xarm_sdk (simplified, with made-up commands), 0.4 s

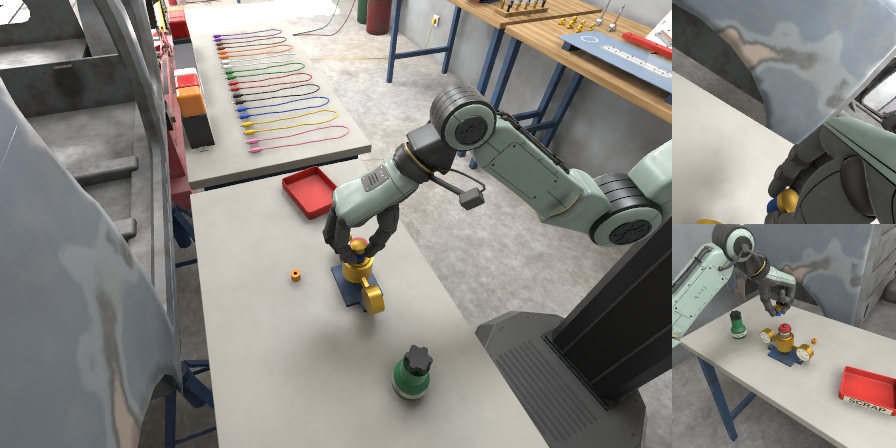R 682 -224 163, 4 -1 -100, 97 -24 4, 14, tips 20 39 148, 31 71 149, 8 73 150, -13 52 68. Camera 879 115 642, -28 -63 -73, -91 41 0
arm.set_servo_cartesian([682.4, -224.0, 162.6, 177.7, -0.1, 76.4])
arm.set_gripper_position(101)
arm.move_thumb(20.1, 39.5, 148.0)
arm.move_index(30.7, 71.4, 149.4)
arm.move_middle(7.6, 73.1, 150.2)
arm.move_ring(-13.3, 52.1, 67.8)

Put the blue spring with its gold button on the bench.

arm.set_servo_cartesian([720.7, -155.1, 126.4, 177.6, -0.1, 76.4])
arm.set_gripper_position(1)
arm.move_thumb(19.1, 47.5, 146.0)
arm.move_index(30.0, 68.4, 148.4)
arm.move_middle(7.9, 67.9, 148.0)
arm.move_ring(-13.3, 51.5, 67.7)
